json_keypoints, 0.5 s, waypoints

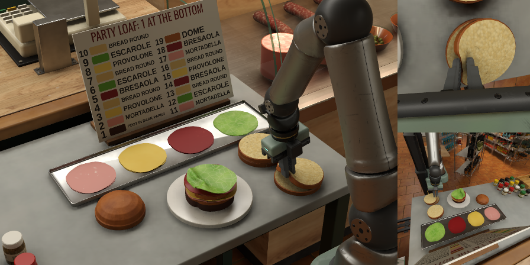R -44 -364 49, -17 0 -99, -99 1 17, 9. Camera 820 605 1070, -43 -69 -58, -84 53 -1
{"arm": {"points": [-23.2, -364.1, 167.4, -29.5, -364.1, 46.7, -58.0, -363.9, 51.7]}}

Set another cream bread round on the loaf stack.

{"arm": {"points": [-37.9, -366.4, 247.6, -44.1, -367.2, 127.0, -71.1, -367.0, 131.5]}}
